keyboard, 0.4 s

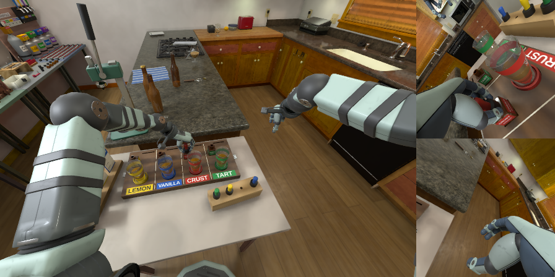R 257 391 456, 0 100 0, 22 0 98, 46, tips 12 10 104, 20 68 106, 6 68 106, -9 34 55. L -104 557 475, 0 100 0, -96 0 -27, 19, tips 22 -24 104, 20 -56 105, 4 -55 105, -9 -36 46. Base. Camera 642, 0 71 70, 100 0 0

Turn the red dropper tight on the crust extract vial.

L> e13 z7 thumb 1 6 1 index 0 -5 1 middle 1 -4 1
